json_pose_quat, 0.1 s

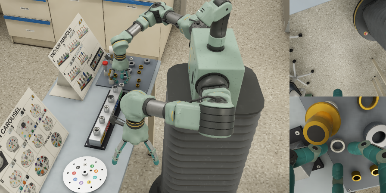R 423 -343 899, 0 0 -100, -89 -46 0, 34, tips 0 -25 146, 22 13 147, -21 12 147. L 326 359 1162, 0 0 -100, 0 -100 0, 142, tips 0 82 147, 71 -41 147, -71 -41 147. Base. Camera 298 1178 2190, 0 -73 -68, -100 -1 1
{"right": {"position": [0.423, -0.343, 0.899], "rotation": [0.001, 0.854, -0.521, -0.002], "gripper": 0.034, "thumb": [0.000, -0.025, 0.146], "index": [0.022, 0.013, 0.147], "middle": [-0.021, 0.012, 0.147]}, "left": {"position": [0.326, 0.359, 1.162], "rotation": [0.001, 1.000, 0.001, 0.000], "gripper": 0.142, "thumb": [0.000, 0.082, 0.147], "index": [0.071, -0.041, 0.147], "middle": [-0.071, -0.041, 0.147]}, "base": [0.000, 0.000, 0.000]}

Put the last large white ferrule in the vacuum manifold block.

{"right": {"position": [0.423, -0.343, 0.893], "index": [0.021, 0.013, 0.147], "middle": [-0.021, 0.013, 0.147]}, "left": {"position": [0.326, 0.358, 1.162]}}
